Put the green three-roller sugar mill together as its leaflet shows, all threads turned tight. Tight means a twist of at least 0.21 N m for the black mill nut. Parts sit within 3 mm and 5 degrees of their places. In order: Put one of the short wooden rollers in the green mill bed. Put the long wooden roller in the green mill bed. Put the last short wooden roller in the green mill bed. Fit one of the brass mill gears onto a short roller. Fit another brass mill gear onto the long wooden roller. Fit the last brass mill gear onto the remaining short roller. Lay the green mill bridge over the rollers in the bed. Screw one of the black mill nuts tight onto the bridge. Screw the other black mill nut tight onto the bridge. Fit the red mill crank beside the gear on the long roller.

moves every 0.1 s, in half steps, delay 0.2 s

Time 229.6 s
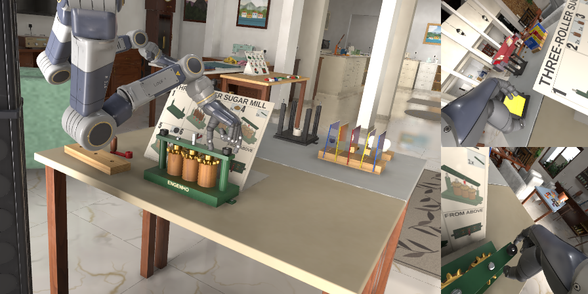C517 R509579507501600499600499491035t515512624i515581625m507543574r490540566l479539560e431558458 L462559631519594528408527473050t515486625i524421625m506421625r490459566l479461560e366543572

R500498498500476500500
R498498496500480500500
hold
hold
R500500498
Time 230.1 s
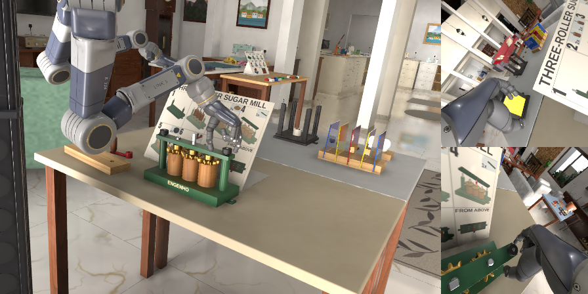C517 R509579507501600499600499506035t515512624i515581625m507543574r490540566l479539560e432559454 L462559631519594528408527473050t515486625i524421625m506421625r490459566l479461560e366543572

hold
hold
R500498498
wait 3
Rt500505500i500495500
hold
Rt500505500i500495500
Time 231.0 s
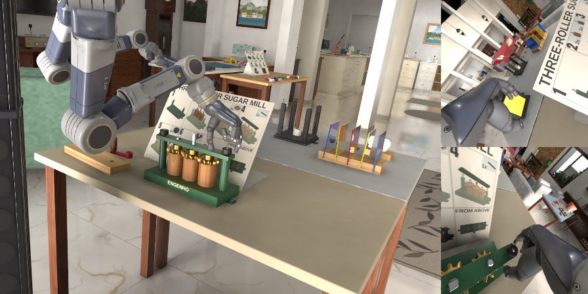C517 R510579507501600499600499506035t515512624i515581625m507543574r490540566l479539560e432559454 L462559631519594528408527473050t515486625i524421625m506421625r490459566l479461560e366543572

Rt500504500i500495500
Rt500504500i500498500
Rt500504500i500500499
Rt500504500i500501500
Rt500504500
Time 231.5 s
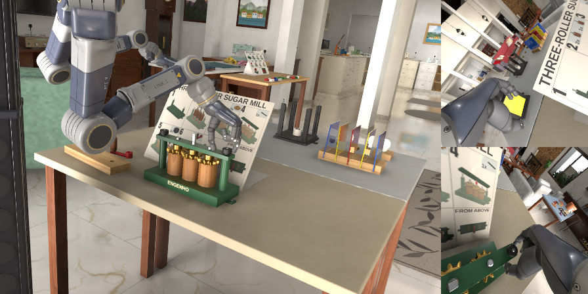C517 R510579507501600499600499506026t515519624i515576626m507543574r490540566l479539560e432559454 L462559631519594528408527473050t515486625i524421625m506421625r490459566l479461560e366543572

Rt500504500
Rt500504500
Rt500504500
Rt500504500
Rt500504500
Rt499504500
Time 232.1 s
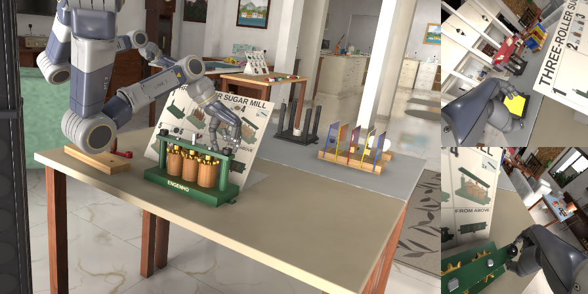C517 R510579507501600499600499506019t515526624i515577626m507543574r490540566l479539560e432559454 L462559631519594528408527473050t515486625i524421625m506421625r490459566l479461560e366543572

Rt499504500
hold
Rt500503500
Rt500504500
hold
Rt500504500
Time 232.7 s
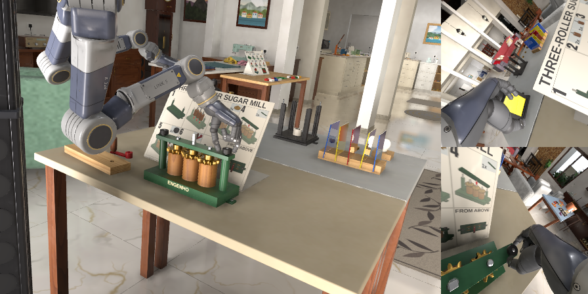C517 R510579507501600499600499506013t515532624i515577626m507543574r490540566l479539560e432559454 L462559631519594528408527473050t515486625i524421625m506421625r490459566l479461560e366543572

Rt500504500
Rt500504500
Rt502514495i502484497m500500499r500500499l500500499
Rt504528486i504469491m500500497r500500497l501500497
Rt506539477i506458483
Rm500500497r500500497
Ri506459483m500500497r500500497l501501497
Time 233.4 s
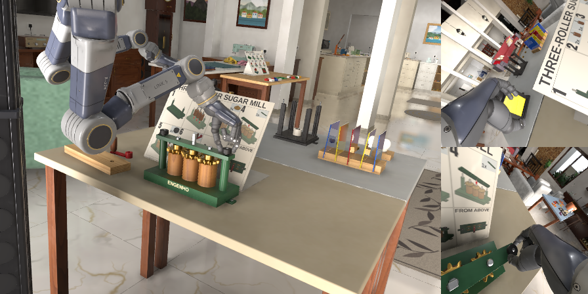C517 R510579507501600499600500505006t515538624i515574625m507543572r490540564l479539558e432559454 L462559631519594528408527473050t515486625i524421625m506421625r490459566l479461560e366543572

Rm500500497
R496498506t509535479m500500497r500500497
R496498504m500500497r500501497l500500498
hold
R496498506t509534480m500500497r500501498l500500498
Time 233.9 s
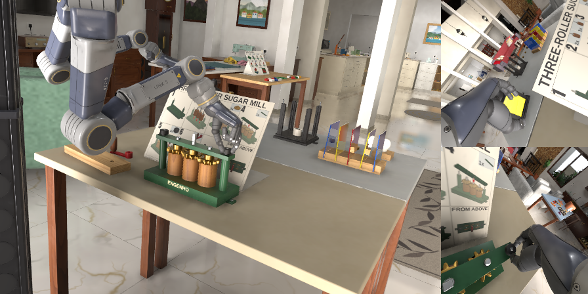C517 R510579505501600498600499505000t511542622i515570625m507543568r490540560l479540554e432559454 L462558631519594529408527473050t515486625i524421625m506421625r490459566l479461560e366543572

R496498504
R496498504m500501497r499501498l500501499
R496498502
hold
Rt510534480i507463483m500501499r500501499l500501499
R489498512t508519489
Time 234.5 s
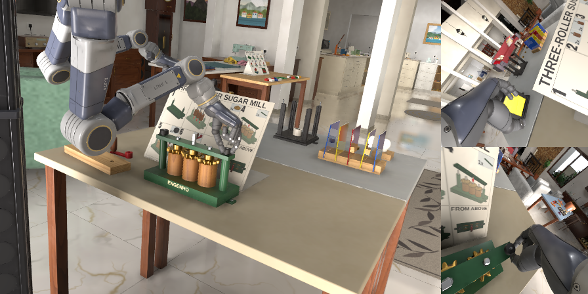C517 R510579504501600498600499505000t510544621i515569624m507544563r490542557l479540552e432559452 L462559631519594528408527473050t515486625i524421625m506421625r490459566l479461560e366543572

Ri506470485r500501499
Rt503483509i499504503m499498512r500498510l501498509
R490498510t503486508i499502502
Ri500500501
R492502510502498500500i501495500m500500505l500500502
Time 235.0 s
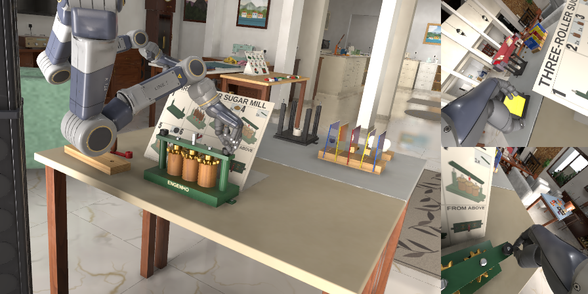C517 R511579503501600498600499504000t511557617i515563624m507545564r490542558l478541552e432559452 L462558631519594529408527473050t515486625i524421625m506421625r490459566l479461560e366543572

R496500506502506500500
R496498502502514500500
R494498500500518500500i501491499
R492498502500520502500i501491499
R492498502502522502500t503508497i502487496m500500499r500500499
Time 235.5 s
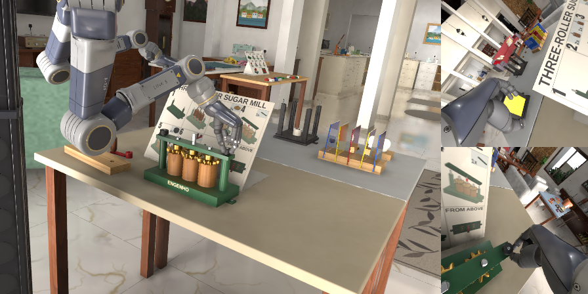C517 R510579504501600499600499500000t512544624i515566626m506543574r490540566l479539560e432559453 L462559631519594528408527473050t515486625i524421625m506421625r490459566l479461560e366543572

R494498500502520500500t505524489i505473488m500500497r500500497l500500497
R494498500500520500500t507536478i508462477l501500497
R492498504500520500500t507533478i508463477m500500497r500500497
R492498502500520500500t507531479m500500497r500500497l501501497
R494500500500520500500t502491504i499499501m500500503r500500503l500500503
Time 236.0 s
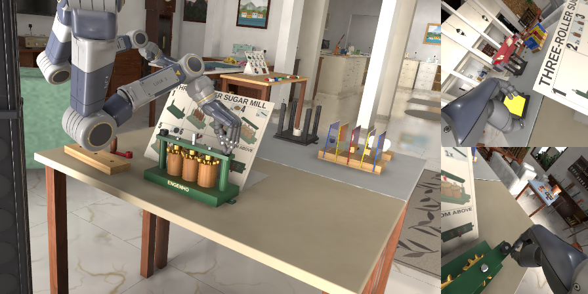C517 R510579503501600499598499478000t514551621i516558625m506544572r490540564l479539558e431558458 L462559631519594528408527473050t515486625i524421625m506421625r490459566l479461560e366543572

R498500498500500500500t503491504i500498501
Ri500497501
Ri501494499l500500501
R500498498i501493499
Rt502516494i503482493m500500498r500500499l500500499
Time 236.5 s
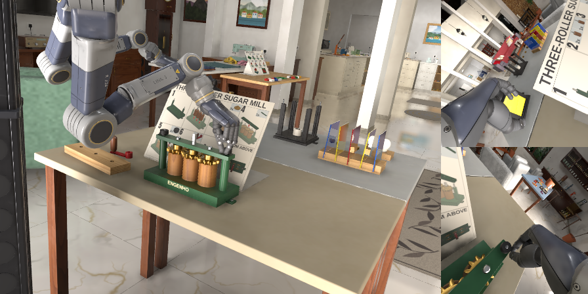C517 R509579503501600498596499471000t514544624i516557626m506544574r490540566l479539560e431558460 L461559631519594528408527473050t515486625i524421625m506421625r490459566l479461560e366543572

Rt505530485i506471484m500500497r500500498l500500498
Rt503523489i504478488
Rt502499498i501499497m500499500
Rt502474502i498521501m500500502r500500501l500500501
Rt502470502i498528501r500500502
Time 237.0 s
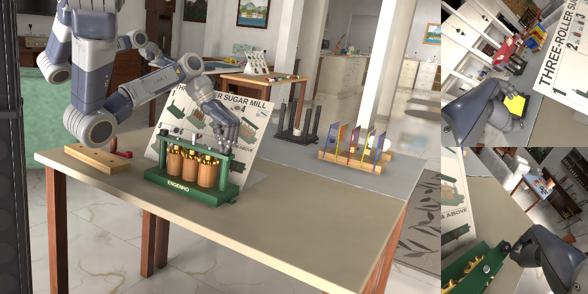C517 R509578503501600498596499471000t513545624i517553625m506544572r490540564l479539558e431557460 L462559631519594528408527473050t515486625i524421625m506421625r490459566l479461560e366543572

Rt501472501i498528501m500500502
Ri499517499m500500501
Rt500494499i500504499
hold
Ri500498501
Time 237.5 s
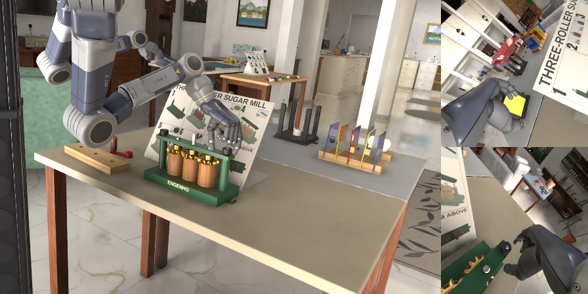C517 R509578503501600498596499471033t515514625i515582625m506543574r490540566l478539559e431557460 L462559631519594528408527473050t515486625i524421625m506421625r490459566l479461560e366543572

hold
hold
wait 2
Rt500497501i501504501m500500505
Rt500489501i504513501m499503523
Rt500481500i505519500m499526544
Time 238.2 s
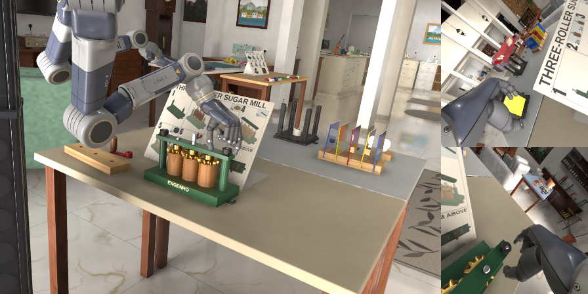C517 R509578503501600498596499471035t515512624i515581626m506543574r490540566l478539559e431557460 L462559631519594528408527473050t515486625i524421625m506421625r490459566l479461560e366543572

Rt500480498i506517498m500551544
Ri506512497m501559526
Rt500493498m501536506
Ri502503499m501518499
hold
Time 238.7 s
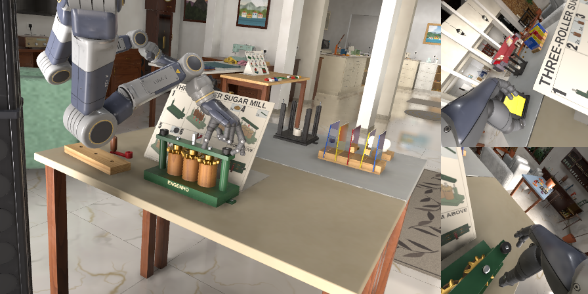C517 R509578503501600498596499471090t515491624i522603625m506588626r490540566l478539559e431557460 L462559631519594528408527473050t515486625i524421625m506421625r490459566l479461560e366543572

R498498498500498500500t500509501i500493501m500494500
R500496500500490500500t500517502i500483502m500487501
R502494500502480500500t500516501m500487500
R502498500502476500500t500513500i500487500m500487500
R502500502500476500500t500512500i500490500m500488500
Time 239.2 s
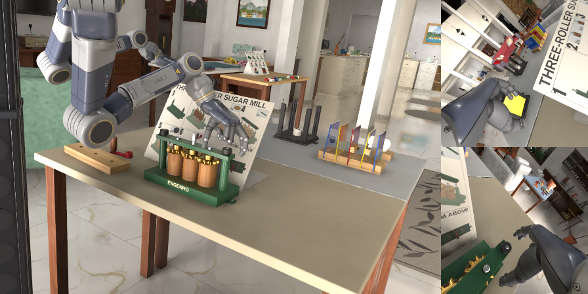C517 R509578503500600498597499474087t515496624i524598625m506598625r490540566l478539559e431558460 L462559631519594528408527473050t515486625i524421625m506421625r490459566l479461560e366543572

R504500502500474500500t500514500i500490500m500488500
R502502502500474500500t500506500i500489500m500488500
R502502502502476500500t500503500i500495500m500495500
R502502502502476500500t500502500i500495500m500495500
R502502502500476500500t500503500i500498500m500498500
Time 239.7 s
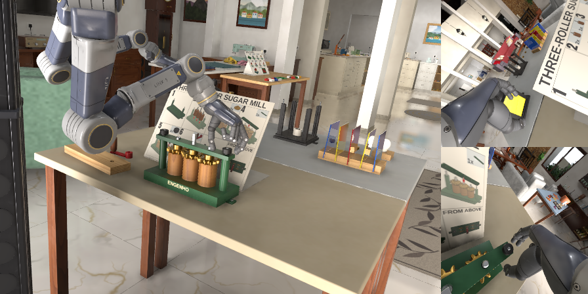C517 R510578504500600499600500498048t515516624i524579626m506579625r490540566l478539559e433559454 L462559631519594528408527473050t515486625i524421625m506421625r490459566l479461560e366543572

R504500502500476500500t500499500m500499500
R504500502502476500500t500507499i499495499m500496499r500500499
R502502502502476500500t500502500i500500499m500499500r500500501
R502502500500476500500i500501500m500500501r500500501
R502502502502476500500r500500501
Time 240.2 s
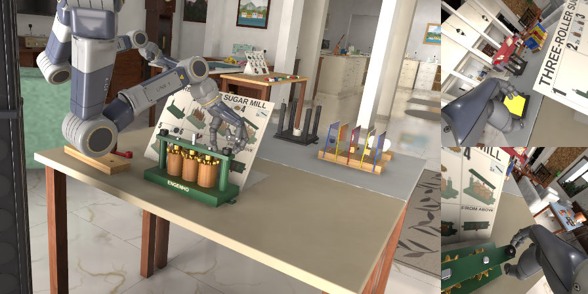C517 R511579506500600499598500519042t515517624i524574626m506575625r490540566l478539559e434560450 L462559631519594528408527473050t515486625i524421625m506421625r490459566l479461560e366543572

R502502502502474500500m500501500
R502500500500476500500
R502500500
R500498500502496500500
hold
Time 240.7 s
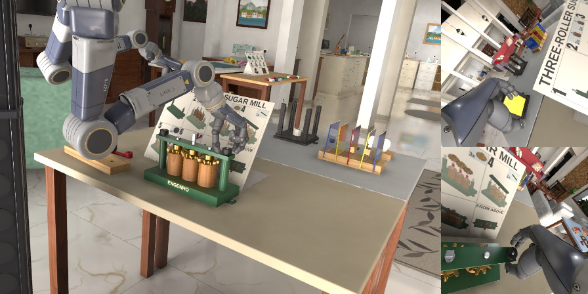C517 R512580507500600500591500542040t515520624i524575625m506574626r490540566l478539559e435560449 L462559631519594528408527473050t515486625i524421625m506421625r490459566l479461560e366543572

hold
hold
Rt500509500i500491500m500492500
Rt500512500i500488500m500488500
Rt500512500i500487500m500488500
Rt500509500i500491500m500492500
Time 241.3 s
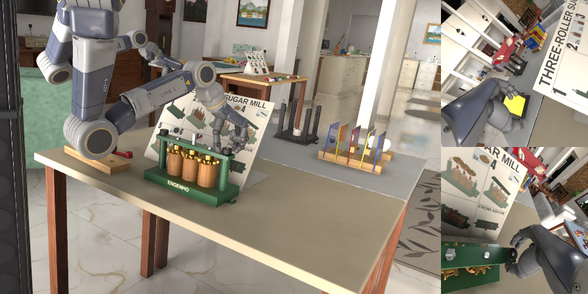C517 R512579507500600500589500546032t515523625i524570626m506570625r490540566l478539559e435560449 L462559631519594528408527473050t515486625i524421625m506421625r490459566l479461560e366543572

Rt501507497i499497498m500498498r500500499
Rt502520492i498493496m500493495r500500497l501500498
Rt504531487i497487494m499488493
Rt503529488r500500497l501501497
R500498498t504530488i498485495m499486494r500500497
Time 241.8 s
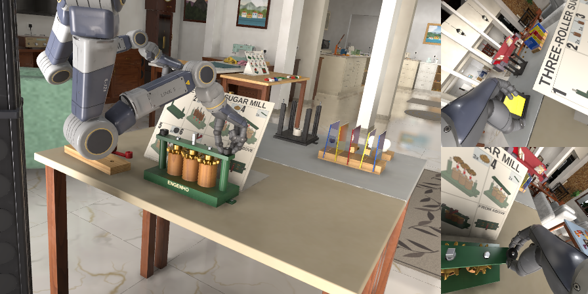C517 R512580507500600500589500546019t515529624i524564625m506564624r490540565l479539558e435560449 L462559631519594528408527473050t515486625i524421625m506421625r490459566l479461560e366543572

Rr500500497l501500498
Rr500500497l500500498
hold
Rr500500497l500500498
hold
Rm501488495r500501497l500501498
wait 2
R500498498i497485495r500501499l500501499
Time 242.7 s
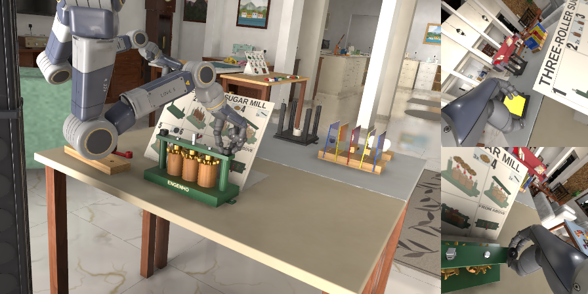C517 R512580507500600500589500546017t515530624i525563625m506563624r490540558l479540552e435560448 L462559631519594528408527473050t515486625i524421625m506421625r490459566l479461560e366543572

R500498498500506500500
R500498498500518500500
R500498498500526498500r499502499
R500498498500528498500
R500498496500528500500e491496522
R500498496500528500500
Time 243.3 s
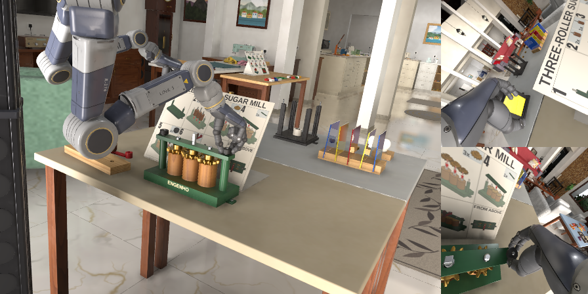C517 R512580507500600500594500535017t513530624i525562625m506563624r490542556l478542551e434560449 L462559631519594528408527473050t515486625i524421625m506421625r490459566l479461560e366543572

R500498496500528500500t509530488m499486494
R500498494500528500500
R500498494500522500500t512530488
hold
R500498498
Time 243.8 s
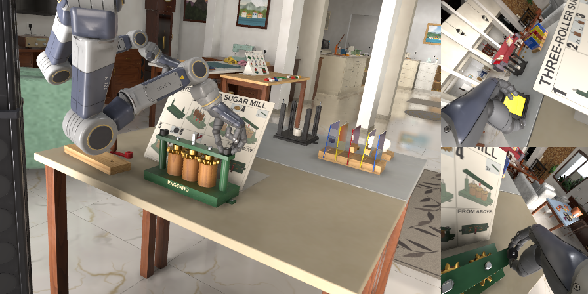C517 R512580507500600500600500510017t510531623i525562625m506563625r490543556l478542551e433559454 L462559631519594528408527473050t515486625i524421625m506421625r490459566l479461560e366543572

Rt513530487i496485494
hold
R500498498500508500500
R500498498500518500500
R500498498500526500500t514531487
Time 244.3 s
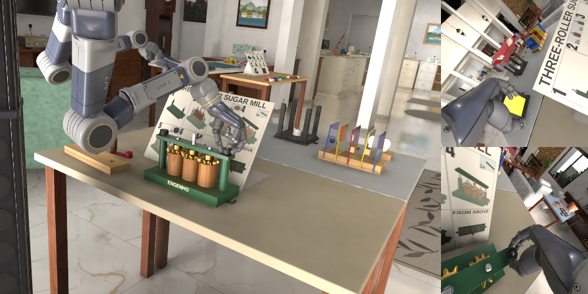C517 R512580507500600500600500505017t510530623i524562625m506563624r490543556l478542551e433559455 L462559631519594528408527473050t515486625i524421625m506421625r490459566l479461560e366543572

R500498498500528500500
R498498500500528500500
R498498500502528500500t516531487
R500498502502522500500i496483494m500491496
R500498502500512500500t518531486
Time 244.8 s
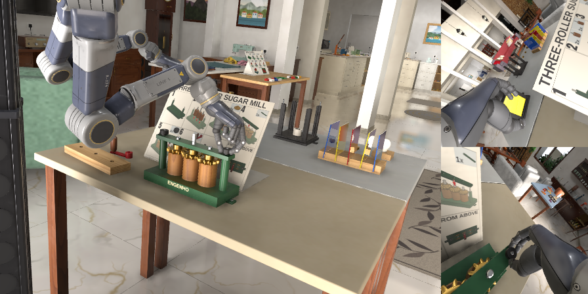C517 R512580506501600500598499482016t510531623i524563625m506561624r490543556l478542551e432557461 L462559631519594528408527473050t515486625i524421625m506421625r490459566l479461560e366543572

hold
hold
Ri498482493m500495498
R500500500500500500500
hold
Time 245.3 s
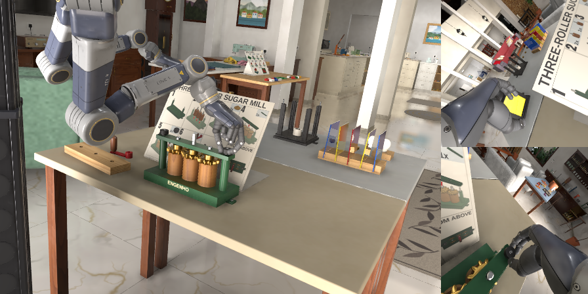C517 R512580505500600499597499474014t512532623i522564625m506557622r490543556l478542551e431557463 L461558630519594529408527473050t515486625i524421625m506421625r490459566l479461560e366543572

Ri499481493m499498500
hold
Rt512527489i498482493m500499500
R504498510t506513497i498492498m501500500
R503498514504500500500t499500500i499500500m501501500
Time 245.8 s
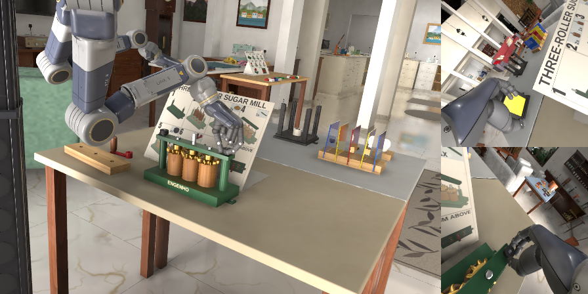C517 R511580505500600499597499474012t515532623i523564625m505555622r490543556l478542551e431557462 L461558631519594528408527473050t515486625i524421625m506421625r490459566l479461560e366543572

R503496514t500499500i500502500m500503500
Rt501498499i500503500m500504500
Rt503498500i500504500m500504500
R498500506t504493500i500510500m500512501r500499502l500499501
Rt504491500i501509500m500517501r500498506l500500503
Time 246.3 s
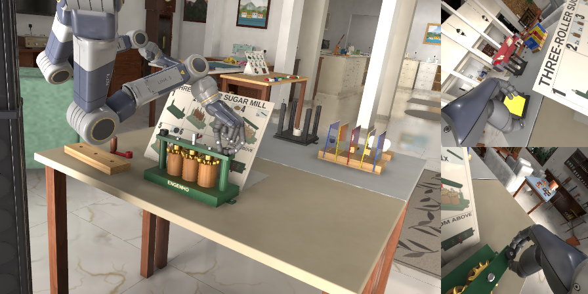C517 R512579506500600500597500474022t511526624i522566625m506559623r490543556l478542551e431556464 L462559631519594528408527473050t515486625i524421625m506421625r490459566l479461560e366543572

Rt502491500i501506500m500517501r500499505l500499504
Rt501496500m500508501r500499503
Rm500500501r500500502l501498504
Rt499501501r500500502
R498498498r500500502l501499503
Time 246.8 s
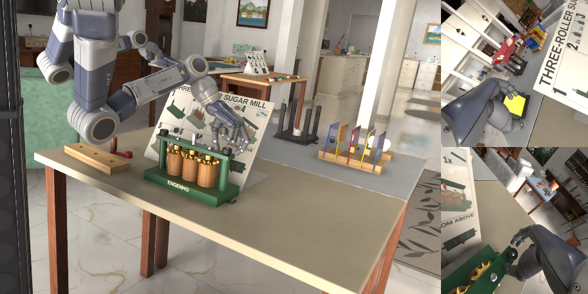C517 R512579507500600500597500474045t516517624i523575625m506578625r490541561l478541555e431556464 L462559631519594528408527473050t515486625i524421625m506421625r490459566l479461560e366543572

Rr500500502
R498496498r500500502l500500502
Rr500500502
hold
Rr500499501
